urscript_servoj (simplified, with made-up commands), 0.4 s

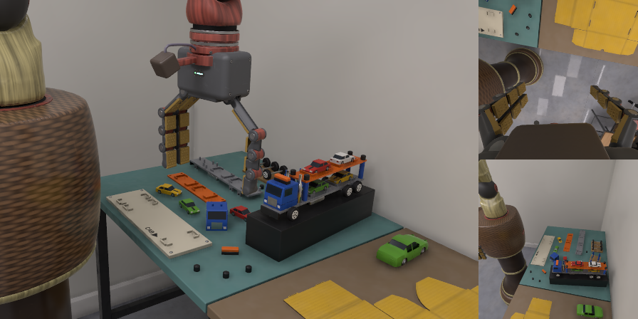R joints 82 14 26 104 0 36 -82, 97 -505 324, 0 0 -100, 0 -100 0, 132. Torso joints 398. Base. Camera -353 -943 573, 72 62 -33, 66 -75 4
servoj([1.4397, 0.2432, 0.4489, 1.8157, -0.0020, 0.6342, -1.4382])
rq_move(0)
set_torso([0.398])
set_base([0.000, 0.000, 0.0000])

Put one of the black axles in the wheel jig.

servoj([1.3557, 0.1967, 0.4539, 1.8583, -0.0047, 0.6336, -1.3349])
rq_move(77)
